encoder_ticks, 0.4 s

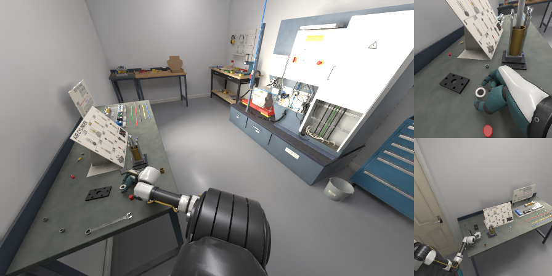R joints 4 29 94 17 -42 74, 545 -399 889, 55 44 -71, 62 -78 0, 26, tips 15 18 124, 15 76 126, 6 43 74, -10 40 66, -21 39 60. Torso joints 391. Base. Head -74 35. Camera 21 -90 1510, 21 -79 -58, -96 -27 1
2092,2380,3118,2237,1570,2891,26,15,18,124,15,76,126,6,43,74,-10,40,66,-21,39,60,391,0,0,2048,1200,2444

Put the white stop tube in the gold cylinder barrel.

2092,2380,3119,2237,1570,2892,18,15,23,124,15,67,126,6,44,74,-10,40,65,-21,39,59,391,0,0,2048,1201,2445
